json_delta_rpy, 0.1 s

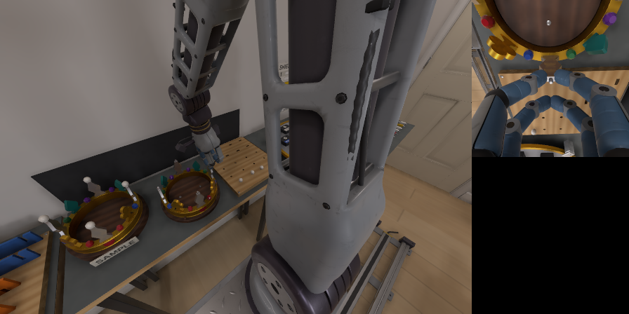R 689 -54 100, 1 -17 -99, 100 0 1, 6, tips 18 -10 146, 18 12 147, -18 6 146, -18 -5 146. Camera 301 139 487, 60 -46 -65, -61 -79 0

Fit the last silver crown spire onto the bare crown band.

{"arm": {"position": {"x": 0.0, "y": 0.0, "z": 0.8}, "grip": 0.06, "thumb": {"thumb_x": 0.0, "thumb_y": -1.6, "thumb_z": 0.5}, "index": {"index_x": 0.0, "index_y": 1.5, "index_z": 0.5}, "middle": {"middle_x": 0.0, "middle_y": 1.6, "middle_z": 0.5}, "ring": {"ring_x": 0.0, "ring_y": -1.5, "ring_z": 0.5}}}
